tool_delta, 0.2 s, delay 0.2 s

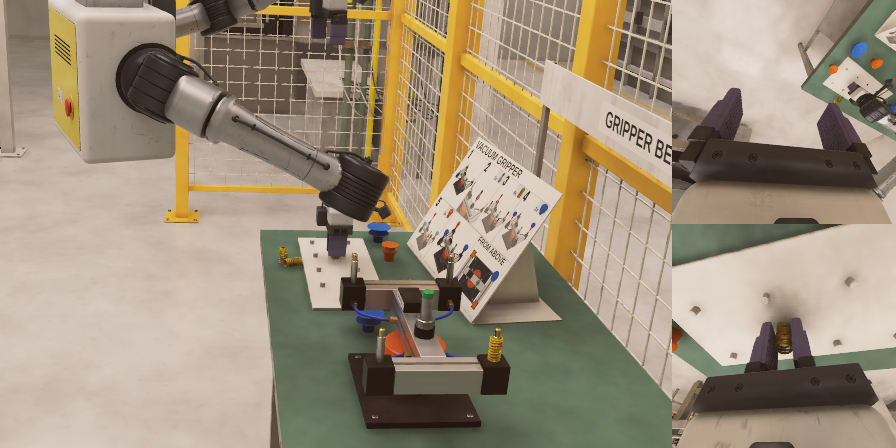R 44 715 1812, 0 100 0, 12 0 -99, 20. L -2 312 2215, 0 100 0, 45 0 -89, 94. Camera 740, 2 34 94, 100 -6 0

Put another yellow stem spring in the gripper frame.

R501503490500500500480 L500500500
